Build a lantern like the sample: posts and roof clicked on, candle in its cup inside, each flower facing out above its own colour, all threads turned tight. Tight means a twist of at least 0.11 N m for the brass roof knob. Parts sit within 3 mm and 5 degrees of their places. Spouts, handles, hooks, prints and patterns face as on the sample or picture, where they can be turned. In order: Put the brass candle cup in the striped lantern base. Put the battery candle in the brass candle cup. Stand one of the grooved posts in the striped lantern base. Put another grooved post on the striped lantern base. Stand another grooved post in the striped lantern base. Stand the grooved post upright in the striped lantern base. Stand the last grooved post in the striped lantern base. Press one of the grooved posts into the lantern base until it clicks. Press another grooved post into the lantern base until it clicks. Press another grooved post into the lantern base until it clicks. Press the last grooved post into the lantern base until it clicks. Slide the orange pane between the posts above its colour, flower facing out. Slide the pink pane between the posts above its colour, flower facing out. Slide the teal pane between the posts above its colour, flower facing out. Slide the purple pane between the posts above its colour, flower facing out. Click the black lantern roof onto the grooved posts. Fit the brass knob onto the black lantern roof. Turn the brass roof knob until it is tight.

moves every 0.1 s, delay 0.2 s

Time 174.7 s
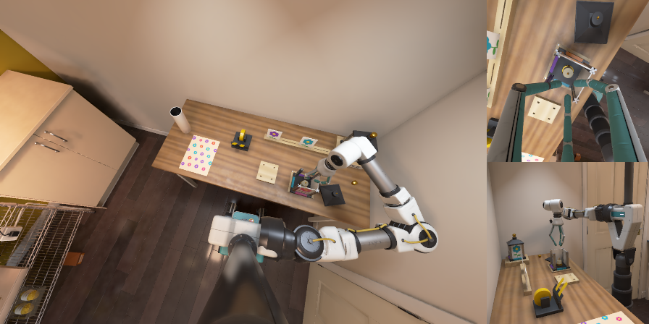C568 R593707312500600499463499407029t500479699i518510700m482510699e644655247

R512501567501497500500
R512501567501497500500
R512501567e484501544
R511502566501497499500
R512502567
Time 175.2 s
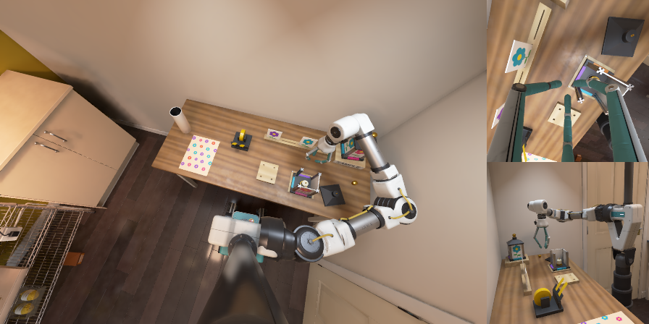C569 R599708340500600499467499406029t500479699i518510700m482510699e639658268

R511504565501497499500
R511510561
R509521550
R505538531
R502552514
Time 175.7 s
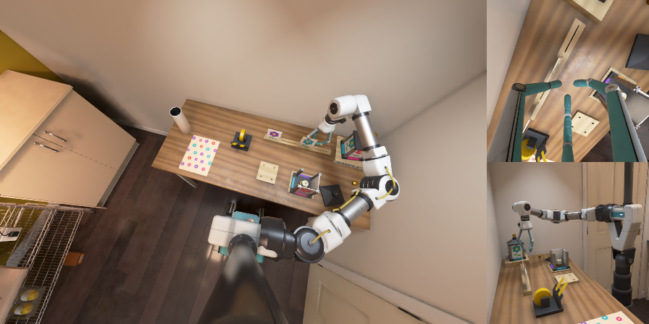C569 R605710367500600499470498404029t500479699i518510700m482510699e629658286

R500557503
R500552499
R499541499
R498529499
R498516499
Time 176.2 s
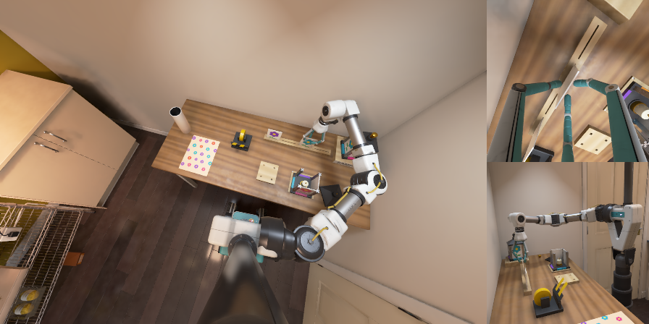C569 R606731372500600499471499404029t500479699i518510700m482510699e628666286

hold
hold
hold
hold
Rt500503500i495498499m504498500
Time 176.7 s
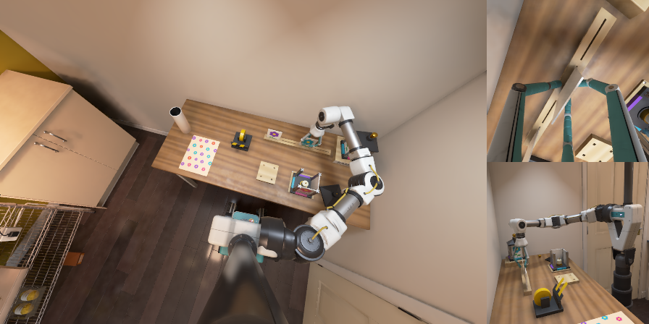C569 R606737373500600500470500404029t500479699i518510700m482510699e628668286

hold
Rt500504500i495498499m504498500
Rt500504500i496498500m504498500
Rm504498500
Rt500504500i497498500m504498500
Rt500504500i496498500m504498500
